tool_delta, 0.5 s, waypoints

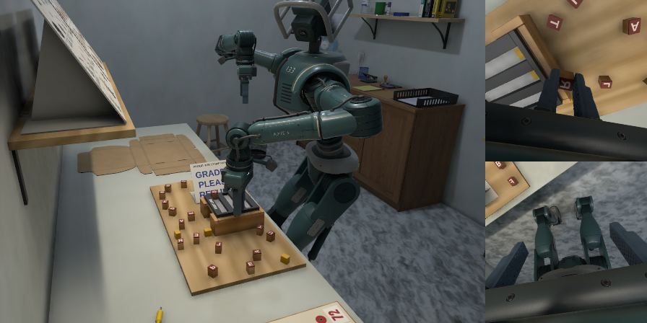R 9 338 1453, 0 100 0, -7 0 100, 110. L -4 525 927, 0 100 0, -30 0 -96, 19. Base. Camera 628, 0 39 92, 100 -1 0

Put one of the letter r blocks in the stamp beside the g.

R501500500 L429438475500500580490 B500500500
